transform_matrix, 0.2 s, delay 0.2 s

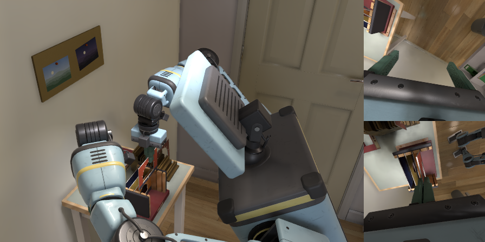R 434 -204 1024, 0 0 -100, -95 31 0, 1. L 523 66 1090, 0 0 -100, 0 100 0, 110. Base. Camera 267 721 1770, 5 -84 -53, -100 -8 3
right matrix: -0.307 -0.952 0.005 0.434 -0.952 0.307 -0.001 -0.204 0.000 -0.005 -1.000 1.024; gripper: 0.001
left matrix: -1.000 -0.001 0.000 0.523 -0.001 1.000 0.000 0.066 0.000 0.000 -1.000 1.090; gripper: 0.110
base: 0.000 0.000 0.000

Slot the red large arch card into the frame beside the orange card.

right matrix: -0.298 -0.954 -0.014 0.434 -0.955 0.298 0.006 -0.205 -0.002 0.015 -1.000 1.015; gripper: 0.000
